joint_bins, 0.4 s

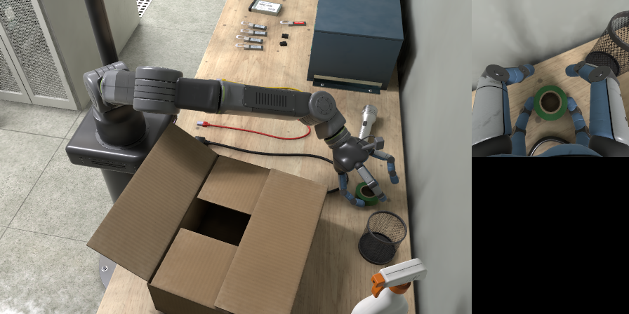R joints -134 -56 -117 83 75 -47 33, 755 -160 942, 70 -36 -61, -71 -43 -56, 78, tips 0 -45 146, 44 0 146, 3 49 147, -48 -2 146. Camera 540 -846 1785, -13 65 -75, 98 20 0

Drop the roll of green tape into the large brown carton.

149 147 153 136 160 123 94 138 128 120 130 140 128 130 129 141 131 114 129 131
